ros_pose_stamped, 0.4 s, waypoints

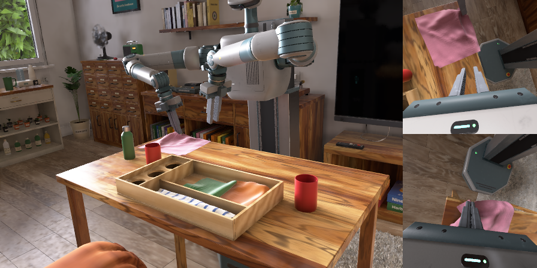R 313 -302 22, -14 21 -97, -10 97 23, 2. L 371 -40 127, -13 -28 -95, -98 17 9, 24. Base. Camera 1425 802 460, -73 -63 -28, -64 77 -6
right_pose: {position: {x: 0.3134, y: -0.3021, z: 0.0220}, orientation: {x: 0.060, y: -0.990, z: -0.111, w: 0.064}}
right_gripper: {position: 0.0020}
left_pose: {position: {x: 0.3711, y: -0.0404, z: 0.1270}, orientation: {x: 0.642, y: -0.750, z: 0.063, w: 0.143}}
left_gripper: {position: 0.0238}
base: {forward: 0.0000, left: 0.0000, turn_left: 0.000}

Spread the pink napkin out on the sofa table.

right_pose: {position: {x: 0.3131, y: -0.3020, z: 0.0221}, orientation: {x: 0.060, y: -0.990, z: -0.113, w: 0.064}}
right_gripper: {position: 0.0240}
left_pose: {position: {x: 0.3708, y: -0.0401, z: 0.1266}, orientation: {x: 0.642, y: -0.750, z: 0.064, w: 0.144}}
base: {forward: 0.0000, left: 0.0003, turn_left: 0.000}
